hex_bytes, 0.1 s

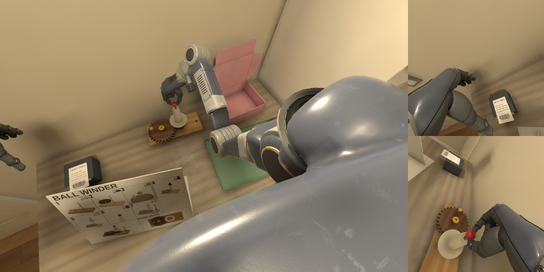R -132 570 471, 0 100 0, -100 0 -7, 7, tips 16 30 124, 16 60 125, 7 44 65, -10 42 58, -22 41 53. L -500 405 176, 0 100 0, 55 0 -84, 96, tips 15 12 123, 21 -106 124, 4 -106 125, -13 -107 122, -28 -104 102. Base. Head -33 62. Camera 795, 0 88 47, 100 0 0

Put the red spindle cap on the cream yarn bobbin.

7F57FB820800800800FFF800800800800800800800800800800800800800800800800800800800800800000800800800800800800800800800800800800800800800800800800800800
